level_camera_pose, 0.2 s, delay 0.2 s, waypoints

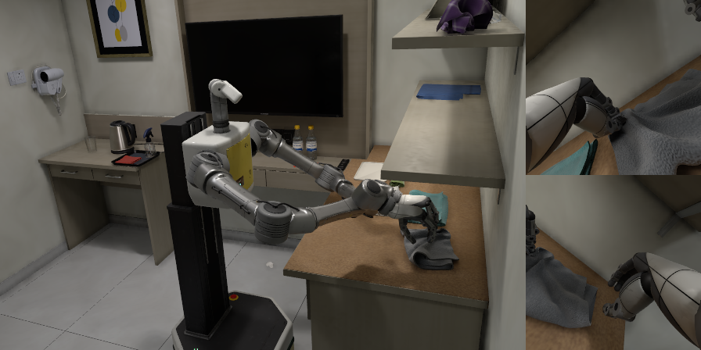R 462 770 1328, 32 94 -8, 91 -33 -24, 34, tips 14 26 134, 25 76 135, 6 76 135, -11 76 131. L 570 834 1527, 51 83 -22, -77 56 31, 0, tips 17 -39 135, 26 -53 135, 8 -54 137, -11 -51 131. Base. Camera 887, -2 36 93, 100 7 0
R616693582532594492591467476034t500500500i500500500m500500500r500500500 L643709632551583478423556531000t500500500i500500500m500500500r500500500 B500500500

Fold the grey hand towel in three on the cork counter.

R616693582532594492591467477034m500501500 L642705633552583478424556532000t505465483i494519491m497513493
